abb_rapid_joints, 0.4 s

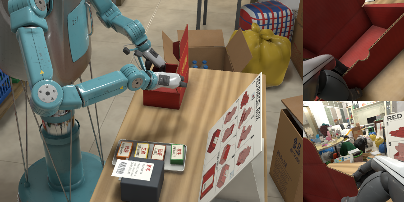R joints 32 45 -43 107 56 -31 59, 506 -104 150, 2 82 -58, 100 -2 1, 26, tips 15 26 125, 21 67 125, 4 67 125. L joints 21 26 -49 116 5 -84 50, 393 109 16, -10 0 -99, -99 8 10, 0, tips 16 -41 122, 22 -53 123, 4 -53 123. Torso joints 327. Base. Camera 711 -1530 1020, -16 82 -55, 98 19 0
T_ROB_R: MoveAbsJ [31.8,45.1,-43.4,106.7,56.5,-30.9,59.0], vmax, fine, tool0;
T_ROB_R: g_MoveTo 26.4;
T_ROB_R: Set_thumb [15.0,26.0,124.5];
T_ROB_R: Set_index [21.0,67.4,125.4];
T_ROB_R: Set_middle [3.8,67.4,125.0];
T_ROB_L: MoveAbsJ [20.6,26.1,-49.4,116.2,4.8,-83.6,49.8], vmax, fine, tool0;
T_ROB_L: g_MoveTo 0.0;
T_ROB_L: Set_thumb [16.2,-41.2,122.4];
T_ROB_L: Set_index [21.5,-52.7,123.5];
T_ROB_L: Set_middle [4.2,-52.5,122.8];
Set_torso [327.3];
Set_base [0.0,0.0,0.0];

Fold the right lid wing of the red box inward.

T_ROB_R: MoveAbsJ [16.2,36.9,-34.8,121.3,27.2,-41.6,77.6], vmax, fine, tool0;
T_ROB_R: g_MoveTo 25.6;
T_ROB_R: Set_thumb [15.1,26.2,124.7];
T_ROB_R: Set_index [20.9,66.7,125.3];
T_ROB_R: Set_middle [3.8,66.9,125.2];
T_ROB_L: MoveAbsJ [20.0,26.1,-50.0,114.5,4.9,-82.6,49.8], vmax, fine, tool0;
T_ROB_L: Set_thumb [20.1,-73.7,103.4];
T_ROB_L: Set_index [18.9,-31.4,112.3];
T_ROB_L: Set_middle [5.0,-44.6,118.5];
